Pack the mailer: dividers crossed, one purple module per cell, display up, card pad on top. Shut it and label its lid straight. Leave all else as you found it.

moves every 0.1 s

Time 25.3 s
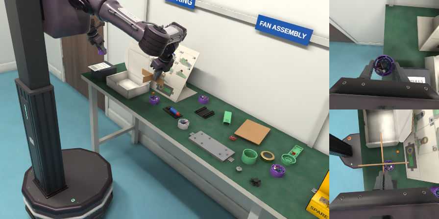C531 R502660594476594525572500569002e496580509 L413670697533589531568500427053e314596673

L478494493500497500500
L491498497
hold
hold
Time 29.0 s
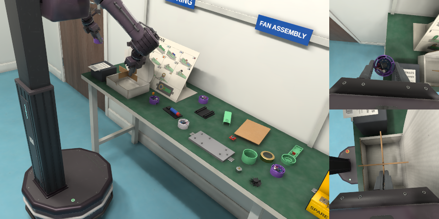C531 R466675631477594525572500569002e487593541 L409652696533589531569500428053e309573674

hold
hold
R499511499
R498523498
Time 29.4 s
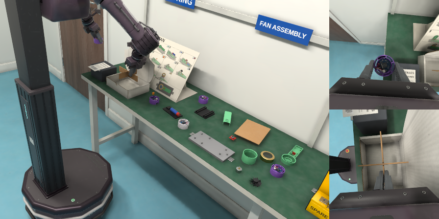C531 R466677631476594524572500570002e487593542 L409652696533589531569500428053e309573674

R498531498
R500534499
R500529499
R499521499e498501508
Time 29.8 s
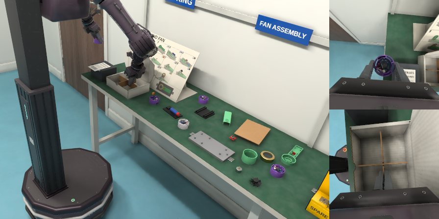C531 R466691631476594524572500570002e484596545 L409652696533589531569500428053e309573674

R500511499e501498505
Re501499502
hold
hold
R500500498500500500540
